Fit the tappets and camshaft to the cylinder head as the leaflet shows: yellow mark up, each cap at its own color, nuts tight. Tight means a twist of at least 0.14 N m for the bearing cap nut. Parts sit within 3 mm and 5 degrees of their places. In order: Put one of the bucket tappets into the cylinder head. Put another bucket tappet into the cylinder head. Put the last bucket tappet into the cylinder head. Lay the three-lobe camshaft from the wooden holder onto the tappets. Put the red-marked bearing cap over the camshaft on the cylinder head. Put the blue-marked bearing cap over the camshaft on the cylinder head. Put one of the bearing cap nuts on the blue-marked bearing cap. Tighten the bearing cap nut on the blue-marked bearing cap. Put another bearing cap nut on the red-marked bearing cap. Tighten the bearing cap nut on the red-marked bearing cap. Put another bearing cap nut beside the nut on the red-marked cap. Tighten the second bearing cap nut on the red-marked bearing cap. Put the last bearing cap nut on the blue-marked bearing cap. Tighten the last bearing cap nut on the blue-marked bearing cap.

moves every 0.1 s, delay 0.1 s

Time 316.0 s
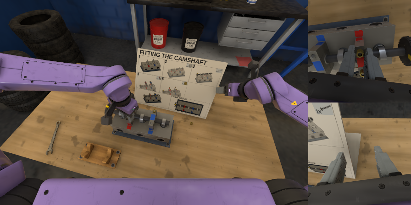C556 R581613343500579562600500500059e632577243 L471619311500600500413500549022e395538286 E500556

L500500500500424500500
L500500500500420500500
L500500500500419500500e501498499
L500500500500418499500
L500500500500418499500
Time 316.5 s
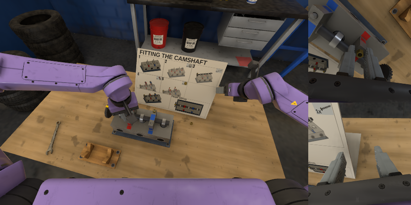C556 R581613343500579562600500500059e632577243 L471619311500600500405500468022e395538286 E500556

L500500500500418499500
L500500500500418500500
L500500500500418500500
L500500500500418500500
L500500500500419500500
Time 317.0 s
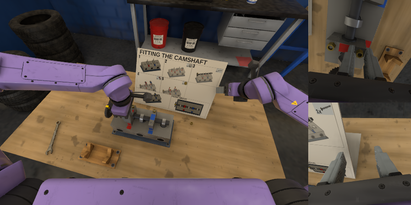C556 R581612343500579562600500500059e632577243 L471619311500600500485500401022e395537286 E500556

L500500500500419500500
L500500500500419500500
L500500500500418500500
L500500500500418500500
L500500500500418500500
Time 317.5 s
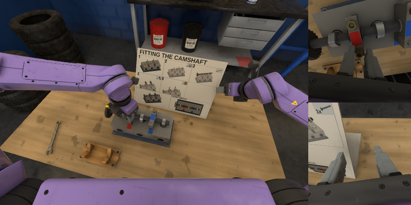C556 R581612343500579562600500500059e632577243 L471619311500600500587500450022e395538286 E500556

L499500500500418500500e499497498
L499500500500418500500
L500500499500419500500
L500499499500419500500
L500499500500419500500
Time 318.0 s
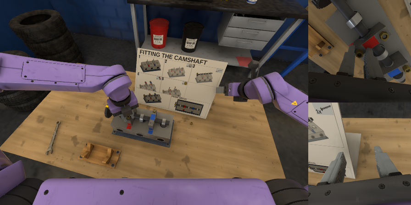C556 R581612343500579562600500500059e632577243 L471619311500600500589500545022e395537286 E500556

L500500500500422500500
L500500500500442500500
L500500500500466500500
hold
hold
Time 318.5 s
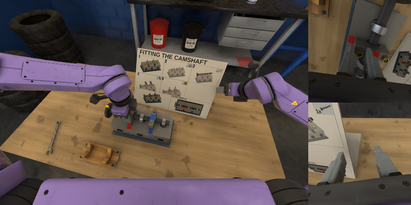C556 R581612343500579562600500500059e632577243 L471619311500600500509500600022e395537286 E500556

hold
hold
L500500500500524500478
L500500500500548500500
L500500500500569500500
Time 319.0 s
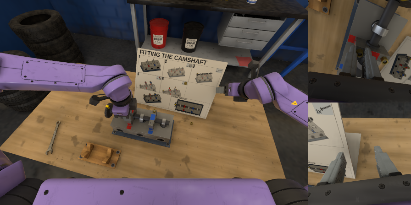C556 R581612343500579562600500500059e632577243 L471619311500600500509500600012e395537286 E500556

L500500500500578500500
L500500500500581500500
L500500500500582500500
L500500500500581500500
L500500500500581500500
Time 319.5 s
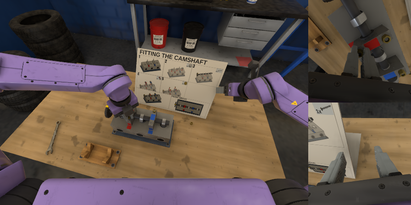C556 R581612343500579562600500500059e632577243 L471619311500600500588500547012e395537286 E500556

L500500500500581500500
L500500500500582500500
L501500500500582500500
L501500500500582500500
L501500500500582500500
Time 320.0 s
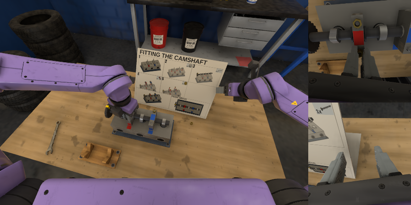C556 R581612343500579562600500500059e632577243 L471619311500600500589500454012e395537286 E500556

L501500500500582500500
L501500500500582500500
L501500500500581500500
L501500500500581500500
L501500500500581500500
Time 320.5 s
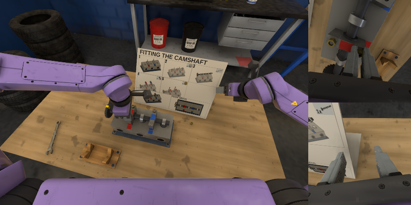C556 R581612343500579562600500500059e632577243 L471619311500600500489500401012e395537286 E500556

L501500500500582500500
L501500500500582500500
L501500500500582500500
L501500499500582500500
L501500499500581500500
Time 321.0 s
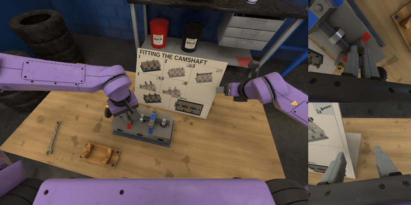C556 R581612343500579562600500500059e632577243 L471619311500600500411500454012e395538286 E500556

L501500499500577500500
L501500499500557500500
L500500499500530500510
L500500499500491500500
L500500500500457500500
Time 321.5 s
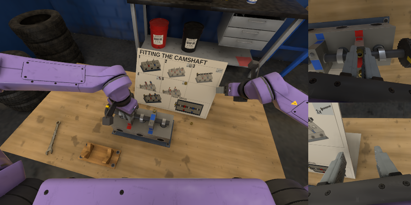C556 R581612343500579562600500500059e632577243 L471619311500600500414500550022e395538286 E500556

L500500500500434500500
L500500500500423500500
L500500500500420500500e502497500
L500500500500419500500
L500500500500418500500
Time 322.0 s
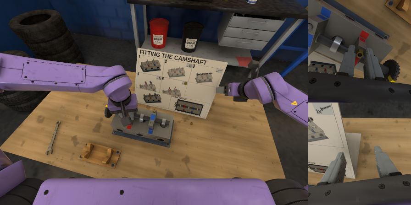C556 R581612343500579562600500500059e632577243 L471619311500600500402500478022e395538286 E500556

L500500500500418500500
L500500500500418499500
L500500500500419499500
L500500500500419500500
L500500500500419500500
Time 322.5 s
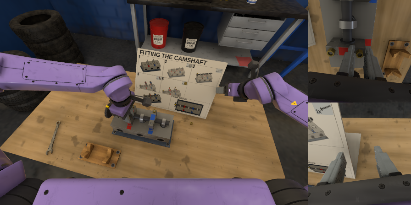C556 R581613343500579562600500500059e632577243 L471619311500600500475500403022e395537286 E500556

L500500500500418500500
L500500500500418500500
L500500500500418500500
L500500500500418500500
L500500500500418500500
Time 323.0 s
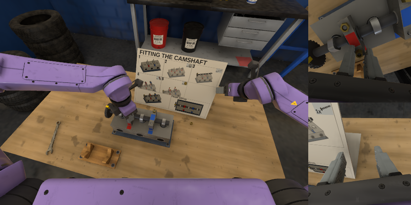C556 R581613343500579562600500500059e632577243 L471619311500600500566500425022e395538286 E500556

L500500500500418500500
L500500500500419500500e501498499
L499500500500419500500
L499500499500419500500
L500500499500418500500
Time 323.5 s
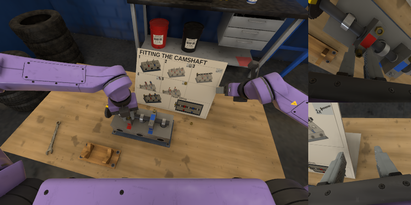C556 R581613343500579562600500500059e632577243 L471619311500600500594500535022e395538286 E500556

L500500500500418500500
L500500500500422500500
L500500500500443500500
L500500500500466500500
hold
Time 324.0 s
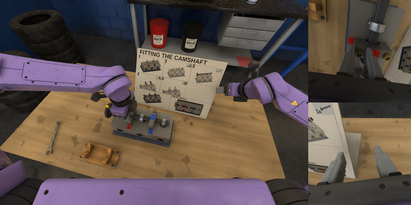C556 R581613343500579562600500500059e632577243 L471619311500600500518500598022e395538286 E500556

hold
hold
hold
L500500500500523500478
L500500500500546500500
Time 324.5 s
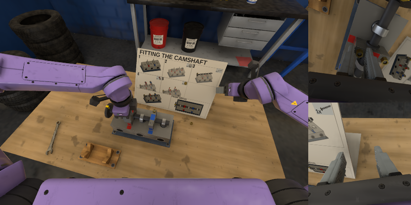C556 R581613343500579562600500500059e632577243 L471619311500600500505500600022e395538286 E500556

L500500500500566500500
L500500500500573500500
L500500500500576500500
L500500500500577500500
L500500500500577500500
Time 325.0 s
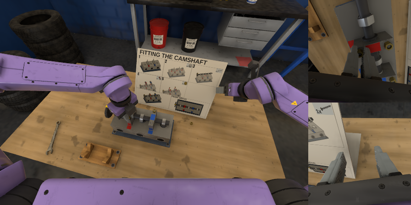C556 R581613343500579562600500500059e632577243 L471619311500600500572500569012e395538286 E500556

L500500500500577500500
L500500500500577500500
L500500500500577500500
L501500500500577500500
L501500500500577500500
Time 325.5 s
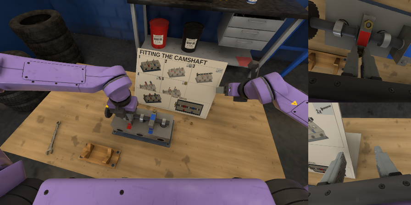C556 R581613343500579562600500500059e632577243 L471619311500600500596500474012e395538286 E500556

L501500500500577500500
L501500500500577500500
L501500500500577500500
L501500500500577500500
L501500500500577500500
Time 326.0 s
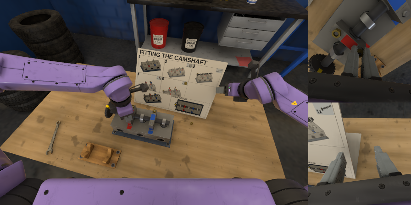C556 R581613343500579562600500500059e632577243 L471619311500600500527500404012e396538286 E500556

L501500500500573500500
L501500500500554500500
L501500500500532500500
hold
hold
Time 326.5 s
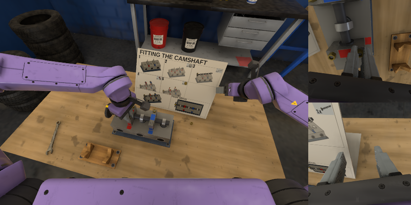C556 R581613343500579562600500500059e632577243 L471619311500600500446500416012e395538286 E500556

hold
hold
L501500500500507500500
L501500500500515500500
L501500500500522500500
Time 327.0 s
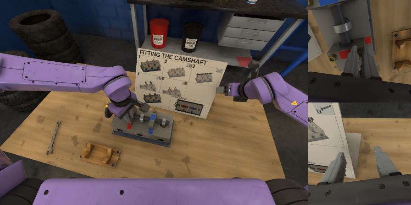C556 R581613343500579562600500500059e632577243 L471619311500600500442500419012e395538286 E500556

L501500500500524500500
L501500499500525500500
L501500499500525500500
L501500499500526500500
L501500499500526500500
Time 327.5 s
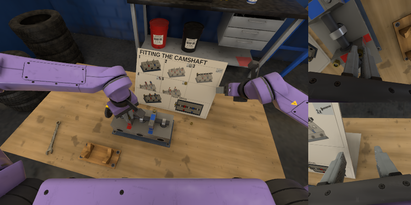C556 R581613343500579562600500500059e632577243 L471619311500600500419500441012e395538286 E500556

L501500499500526500500
L501500499500525500500
L501500499500526500500
L501500499500525500500
L501500499500521500500
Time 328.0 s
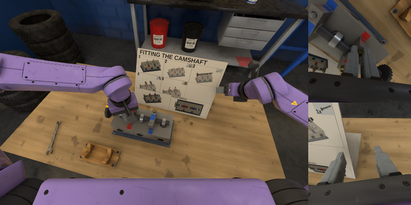C556 R581613343500579562600500500059e632577243 L471619311500600500404500471012e395538286 E500556

L501500499500517500500
L500500500500495500500
hold
hold
hold
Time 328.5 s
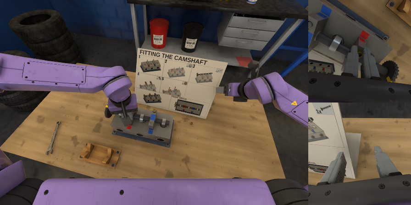C556 R581613343500579562600500500059e632577243 L471619311500600501402500483012e395538286 E500556

hold
L500500500500498500510
hold
hold
hold
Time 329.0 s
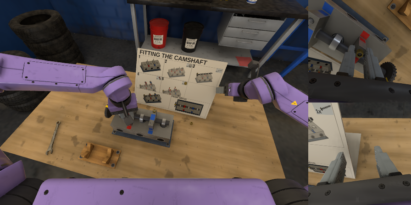C556 R581613343500579562600500500059e632577243 L471619311500600501402500478022e395538286 E500556

hold
hold
R495499497498495496500 L499491500501498500500
R489500493495489492500 L497483502501494500500
R480503486492479485500 L490479506504484499500
R473507481489471481497 L483481510506473499500
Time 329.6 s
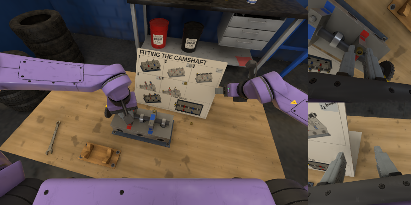C556 R579613342500580560600496506059e632575244 L470617311500600501403500475022e395537285 E500556

R467513478486464477500 L477485513508464498500
R465518477485460477495 L473488515509459497500
R465523476484458477500 L472491516509457495500
R467526476484456479494 L471493517510456494506
R468528477484455481500 L471494517510457493500
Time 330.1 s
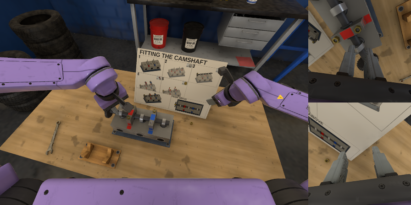C556 R567618334500590544580474554045e630564253 L461611316500599512426508433022e388537278 E500556

R470530477483454483495 L471494517510457493506
R471532479483453485500 L471495517510457492500
R473534480483453487500 L471496517509457490506
R475536481484452490500 L470497517510458489500
R477537482484452492500 L470497518510458488506
